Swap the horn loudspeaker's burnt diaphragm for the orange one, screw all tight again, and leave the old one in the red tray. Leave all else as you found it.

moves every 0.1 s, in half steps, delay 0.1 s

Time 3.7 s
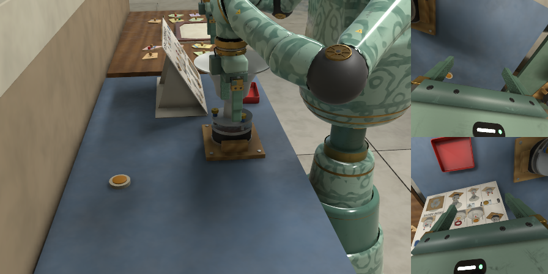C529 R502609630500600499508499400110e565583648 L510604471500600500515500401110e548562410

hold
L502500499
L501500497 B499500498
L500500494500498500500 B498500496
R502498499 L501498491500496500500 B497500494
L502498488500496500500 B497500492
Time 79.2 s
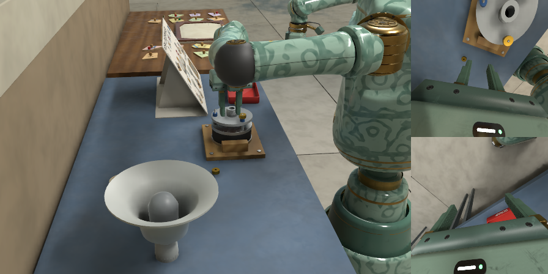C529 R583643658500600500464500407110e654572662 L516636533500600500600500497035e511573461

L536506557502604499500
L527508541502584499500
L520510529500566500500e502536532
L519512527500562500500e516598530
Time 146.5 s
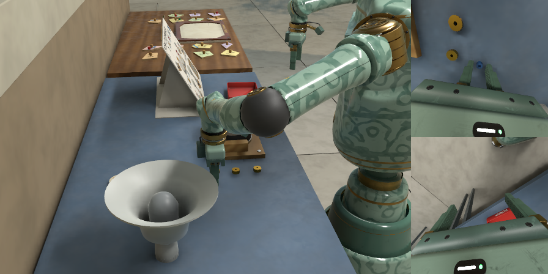C529 R583643658500600500464500407110e654572662 L502668497500600501506501400028e524587433

L503418503
L506398509
L511388523
L518388540
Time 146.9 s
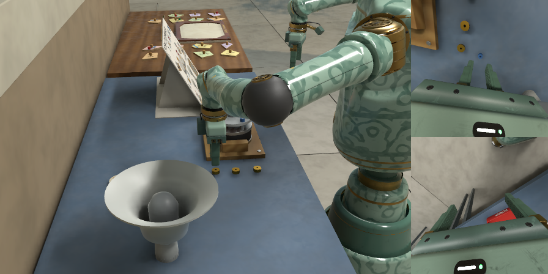C529 R583643658500600500464500407110e654572662 L503649499500600501506501400028e524579431

L530412564
L542446589
L549476606
L552492613
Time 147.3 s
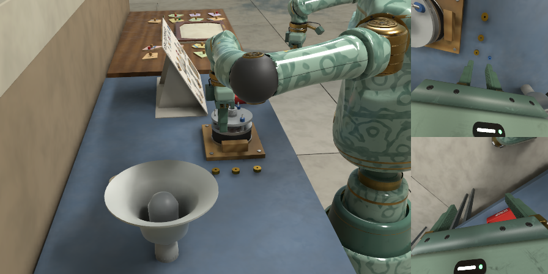C529 R583643658500600500464500407110e654572662 L510636516500600500506500400028e516572444

L552498615
L552502615
L549512606
L542530589
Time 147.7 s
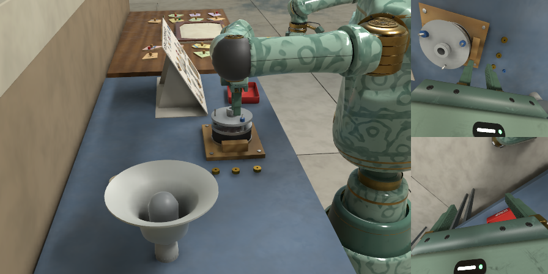C529 R583643658500600500464500407110e654572662 L521637539500600500506500400028e510571468

L528542560
L513544527
L502540506
L499534498
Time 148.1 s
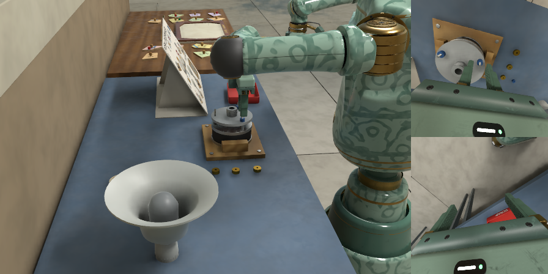C529 R583643658500600500464500407110e654572662 L525645547500600500506500400028e510577477

L499524498
L500512500
L500502500500500500472
hold
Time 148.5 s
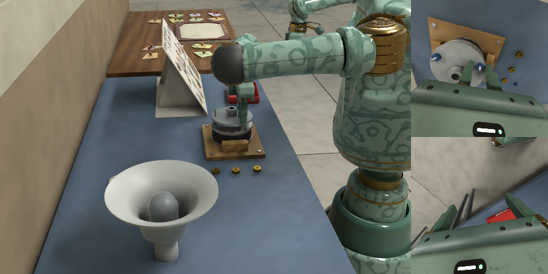C529 R583643658500600500464500407110e654572662 L524649547500600500506500400023e511579477

hold
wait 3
L500482500
L502464499
L502446499
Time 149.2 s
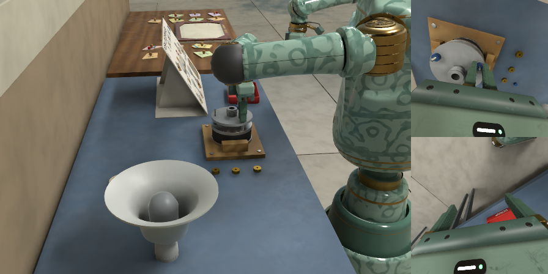C529 R583643658500600500464500407110e654572662 L524646547500600500506500400014e510577477

L500440496
L495444465
L491456428
L485474396e511490392
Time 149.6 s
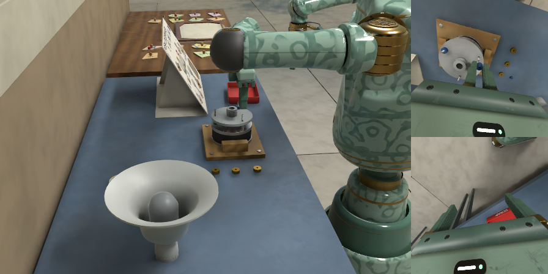C529 R583643658500600500464500407110e654572662 L524635543500600500506500400014e510569469

L482490380e521504375
L482500374
L481506376
L483526386
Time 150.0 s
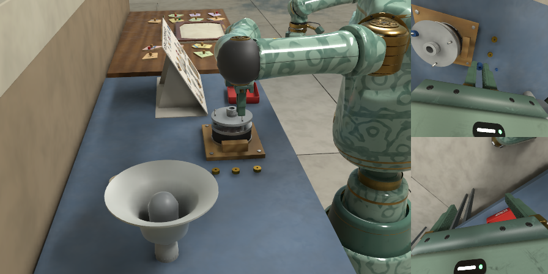C529 R583643658500600500464500407110e654571662 L520633519500600501506501400014e517570443

L487556402
L489588429
L492608454
L495614472
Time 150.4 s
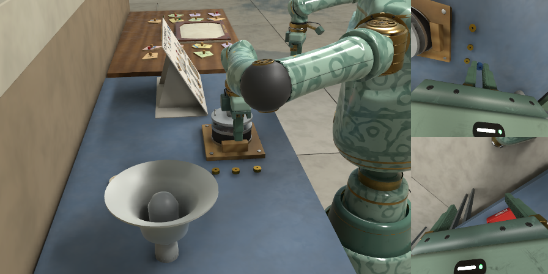C529 R583643658500600500464500407110e655571662 L517646501501600500506500400014e525578429

L498608484
L500582494
L499556498
L500538500
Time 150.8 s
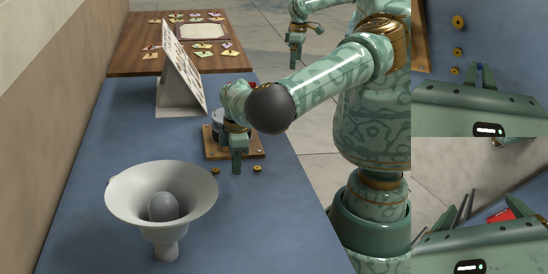C529 R583643658500600500464500407110e654571662 L517666498501600500506500400014e526587430

L500530500
L500524500
L500520500
L501512502
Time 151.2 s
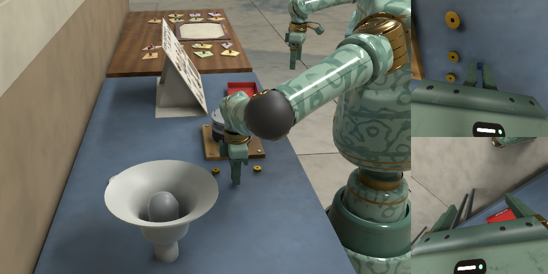C529 R583643658500600500464500407110e654572662 L517672498501600500506500400014e526589431

hold
hold
hold
L502502499500500500514
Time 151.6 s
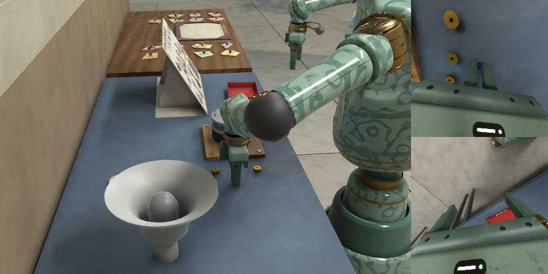C529 R583643658500600500464500407110e654572662 L517673498500600500506500400014e526590431

hold
hold
hold
L500490500
L500472500
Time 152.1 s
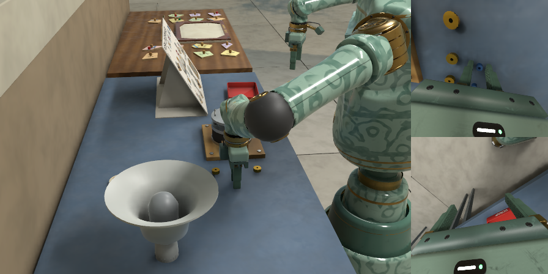C529 R583643658500600500464500407110e654572662 L517673498500600500506500400028e526589431

L500452500
L500436500
L501416504
L502394510
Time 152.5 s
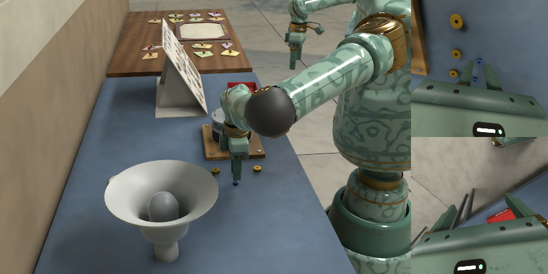C529 R583643658500600500464500407110e654572662 L517663498500600500506500400028e526584429

L505384528
L507388549
L507414577
L509450604
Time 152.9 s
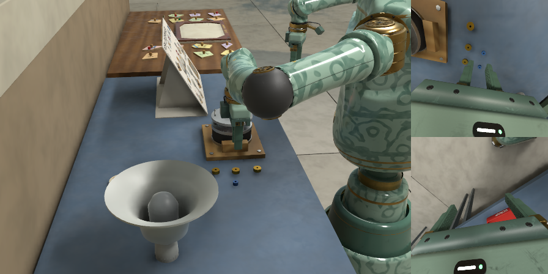C529 R583643658500600500464500407110e654572662 L517640506500600500506500400028e521574435

L512480622
L513492630
L513498630
L511500631
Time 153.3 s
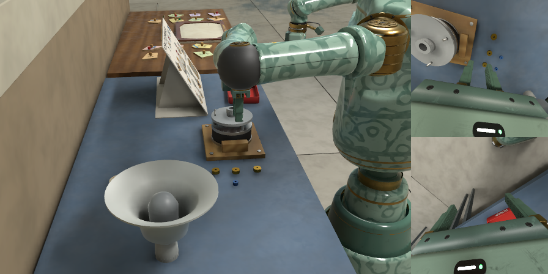C529 R583643658500600500464500407110e654572662 L519635531500600499506499400028e511571462

L512500633
L512502633
L512512622
L511530603
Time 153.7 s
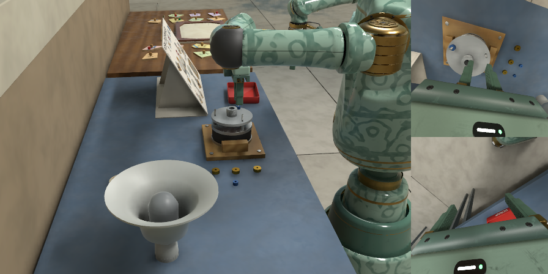C529 R583643658500600500464500407110e654572662 L522636558500600499506499400028e512571489

L507542572
L503546535
L499542509
L497538499
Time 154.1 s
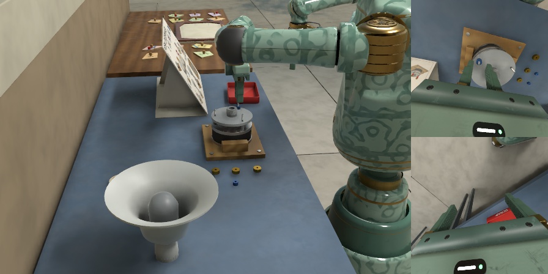C529 R583643658500600500464500407110e654572662 L523644570500600499506499400028e515577499

L499528498
hold
L500502500500500500472
hold
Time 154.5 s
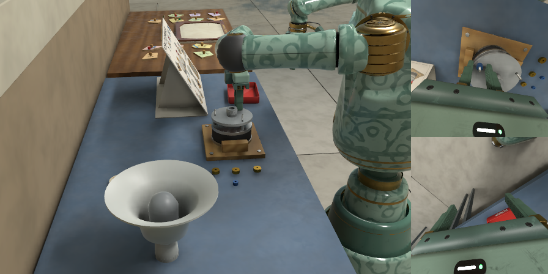C529 R583643658500600500464500407110e654572662 L523649570500600500506500400028e515580499

hold
L500500500
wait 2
L500482500
L500462500
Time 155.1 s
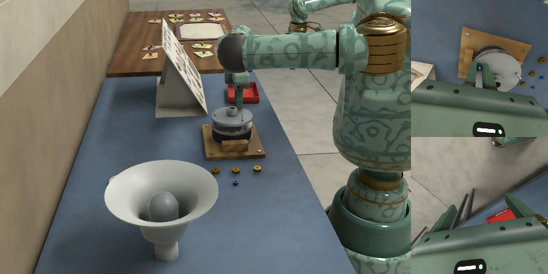C529 R583643658500600500464500407110e654572662 L523649570500600500506500400014e515579499

L500444500
L501436493
L505440459e487466456
L509456419e481472419
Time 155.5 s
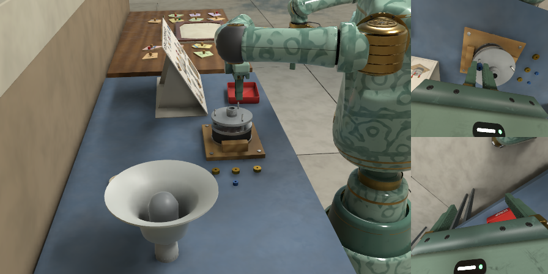C529 R583643658500600500464500407110e654571662 L523637569500600500506500400014e513571495

L509476389
L512490373
L514500367
L514502367
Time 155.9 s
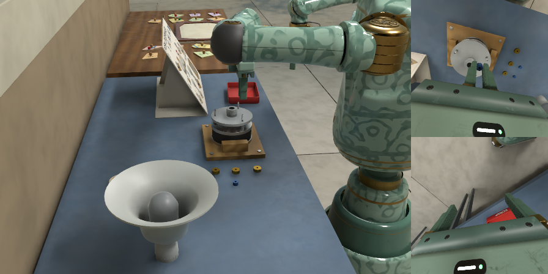C529 R583643658500600500464500407110e654571662 L525633546500600501506501400014e510568471

L514502367
L512504368e530510365
L511518375
L511542388
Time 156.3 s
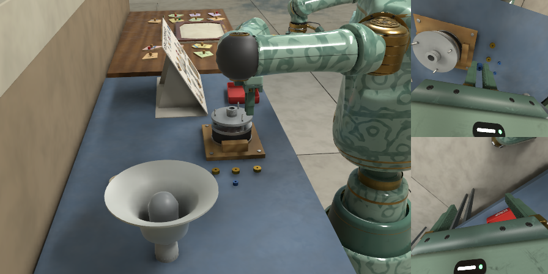C529 R583643658500600500464500407110e654572662 L527633519500600501506501400014e516570444

L509576415
L506606439
L503618464
L501616480
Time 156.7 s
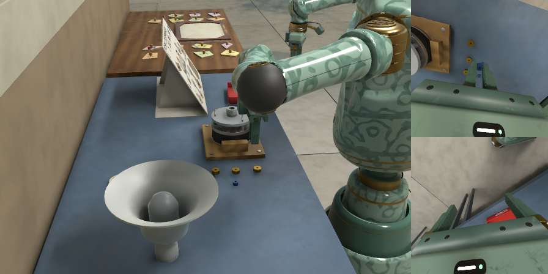C529 R583643658500600500464500407110e655572662 L529650503501600500506500400014e524581432

L501592491501500502500
L500564496
L499542498
L500532500
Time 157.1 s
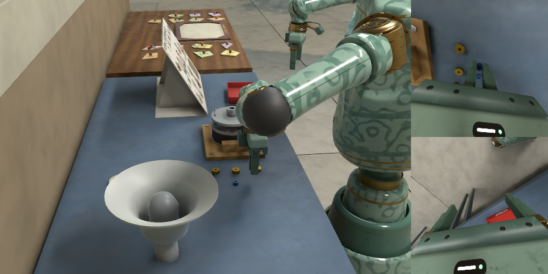C529 R583643658500600500464500407110e654571662 L529668501501600500506500400014e525589433

L500526500
L500522500
L500512500
hold
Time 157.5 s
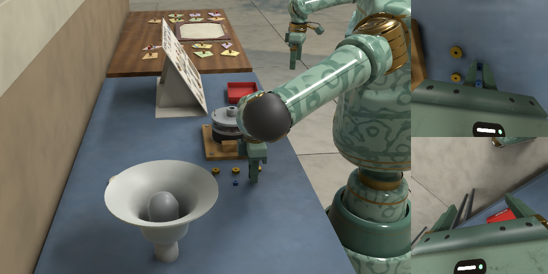C529 R583643658500600500464500407110e654572662 L529673501500600500506500400014e525591433

hold
L502502499500500500514
hold
hold
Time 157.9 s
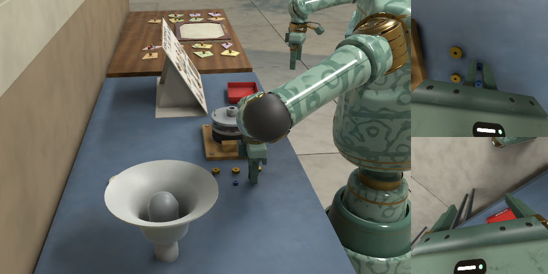C529 R583643658500600500464500407110e654572662 L529673501500600500506500400028e525591433

hold
L501490502
L501474502
L500454500
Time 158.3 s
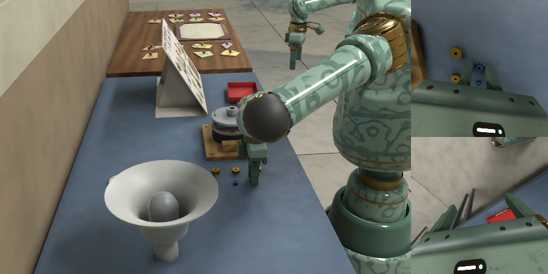C529 R583643658500600500464500407110e654572662 L529671502500600500506500400028e525590433

L499436498
L500416504
L500396511
L497386525500500500518
